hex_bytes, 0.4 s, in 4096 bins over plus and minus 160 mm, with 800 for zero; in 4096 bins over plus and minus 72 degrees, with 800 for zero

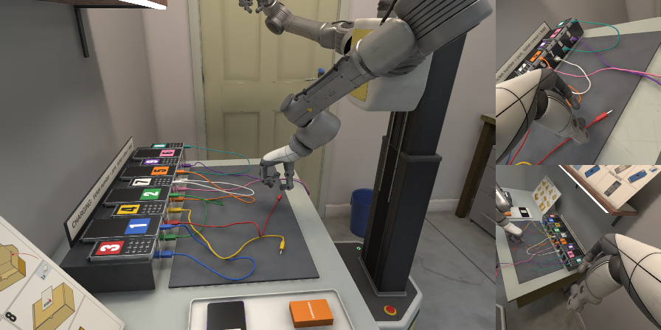R 23 -32 1286, 13 98 -12, -71 1 -70, 12, tips 16 31 122, 18 71 124, 7 47 80, -11 44 71. L 81 430 788, 0 100 1, 92 0 -40, 7, tips 17 -34 122, 18 -68 124, 7 -47 80, -11 -43 71. Base. Camera 487, 0 41 91, 100 0 0

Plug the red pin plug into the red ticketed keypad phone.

8007FF800800800800E2A8008008008008008008008008008008008008E48149C283B824802ED9800800800800800800800800800800800800800800800
